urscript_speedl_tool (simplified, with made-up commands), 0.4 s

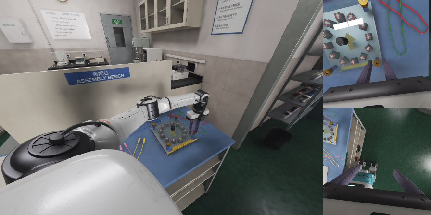R 310 51 -65, 0 100 0, 59 0 -81, 128. L 211 511 516, 0 100 0, 91 0 43, 37. Base. Head 54 32. Camera 576, 0 53 85, 100 0 0

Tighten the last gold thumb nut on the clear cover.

right: speedl(in_tool([0.000, 0.000, 0.000, 0.00, 0.00, 0.00]), a=5)
right: rq_move(0)
left: speedl(in_tool([-0.003, 0.000, 0.002, 0.00, 0.01, -2.14]), a=5)
left: rq_move(181)
set_base([0.000, 0.000, 0.000])
set_head([0.00, 0.00])
